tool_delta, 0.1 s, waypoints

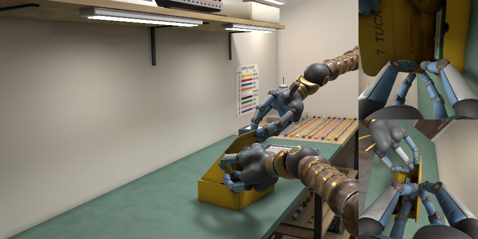R 241 249 1209, -76 58 -30, -41 -7 91, 4, tips 0 -12 178, 12 0 178, 1 11 178, -11 -1 178. L 143 350 1120, -51 30 81, 75 61 26, 24, tips 0 21 178, 21 0 178, 0 -22 178, -22 0 178. Base. Camera 472, -1 17 99, 100 3 0

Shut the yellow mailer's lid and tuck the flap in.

R501500501500500500496t500512493i482496489m498481488r519503487 L507495460494494497501t500501501i501500500m500500501r499500500 B500500500
